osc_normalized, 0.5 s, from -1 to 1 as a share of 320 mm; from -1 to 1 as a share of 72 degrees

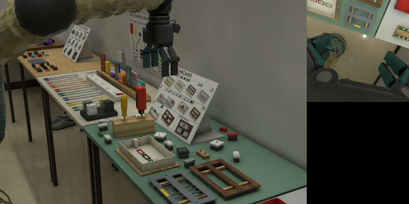R 613 -407 460, 0 0 -100, 0 -100 0, 112. Base. Camera 21 -1516 789, 43 84 -32, 89 -46 -2

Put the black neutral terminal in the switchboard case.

[0.001, 0.005, 0.001, 0.000, 0.000, 0.000, -1.00, 0.357, 0.032, 0.143]
